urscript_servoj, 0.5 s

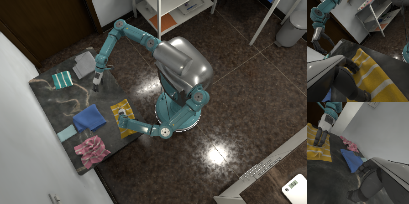R joints 70 77 -68 108 79 -35 0, 547 -335 849, 16 8 -98, 85 49 18, 55, tips 15 12 124, 21 82 126, 4 82 125. L joints 73 7 -69 66 86 -68 -54, 521 -53 766, 0 0 -100, 20 98 0, 70, tips 15 -4 125, 21 -89 125, 4 -89 125. Torso joints 208. Base. Camera 620 533 2409, -19 -31 -93, -81 59 -3
servoj([1.2160, 1.3471, -1.1893, 1.8841, 1.3872, -0.6096, 0.0039]) # right
rq_move(108) # right
set_thumb([0.015, 0.012, 0.124]) # right
set_index([0.021, 0.082, 0.126]) # right
set_middle([0.004, 0.082, 0.125]) # right
servoj([1.2820, 0.1282, -1.2055, 1.1503, 1.4999, -1.1955, -0.9420]) # left
rq_move(69) # left
set_thumb([0.015, -0.004, 0.125]) # left
set_index([0.021, -0.089, 0.125]) # left
set_middle([0.004, -0.089, 0.125]) # left
set_torso([0.208])
set_base([0.000, 0.000, 0.0000])

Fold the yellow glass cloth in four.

servoj([1.2165, 1.3454, -1.1891, 1.8808, 1.3900, -0.6103, 0.0008]) # right
set_thumb([0.015, 0.011, 0.124]) # right
set_middle([0.004, 0.083, 0.126]) # right
servoj([1.2740, 0.1213, -1.2074, 1.1329, 1.4960, -1.1887, -0.9550]) # left
set_thumb([0.014, -0.005, 0.124]) # left
set_index([0.021, -0.090, 0.126]) # left
set_middle([0.004, -0.092, 0.126]) # left
